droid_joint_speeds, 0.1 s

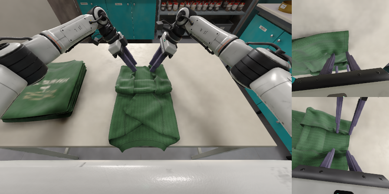R joints 80 11 -69 42 -86 82 -64, 627 -36 836, 0 47 -88, 100 3 1, 48. L joints 83 16 -79 45 -76 79 -62, 628 65 838, 0 -47 -88, 100 3 -1, 46. Torso joints 266. Base. Head 0 55. Camera 142 0 1225, 57 0 -82, 0 -100 0

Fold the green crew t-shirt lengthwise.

[0.07, -0.01, 0.02, -0.05, 0.02, 0.07, -0.02, 0.61, 0.06, 0.01, 0.02, -0.05, 0.02, 0.08, -0.02, 0.62, 0.000, 0.000, 0.000, 0.00, 0.00, 0.00]
